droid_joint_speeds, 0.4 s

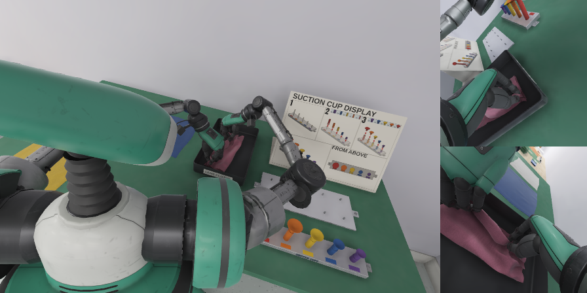R joints 83 58 -61 78 108 -76 -56, 590 -286 30, 1 2 -100, 33 94 2, 0, tips 15 37 124, 23 49 125, 5 48 126, -13 47 122, -28 49 109. L joints 102 -5 -88 64 114 -68 -53, 453 -213 30, 2 2 -100, 45 89 3, 0, tips 14 -40 125, 22 -52 126, 4 -52 126, -13 -47 122, -28 -49 109. Torso joints 161. Base. Camera -119 -159 619, 74 -11 -67, -4 -99 11

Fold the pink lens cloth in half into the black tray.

[0.00, 0.02, -0.01, 0.02, -0.03, -0.01, 0.02, 1.00, 0.000, 0.000, 0.000, 0.000, 0.000, 0.000, 0.000, 0.000, 0.000, 0.000, 0.000, 0.000, 0.000, 0.000, 0.000, -0.04, -0.02, 0.02, -0.03, 0.01, 0.01, -0.05, 1.00, 0.000, 0.000, 0.000, 0.000, 0.000, 0.000, 0.000, 0.000, 0.000, 0.000, 0.000, 0.000, 0.000, 0.000, 0.000, 0.000, 0.000, 0.000, 0.000]
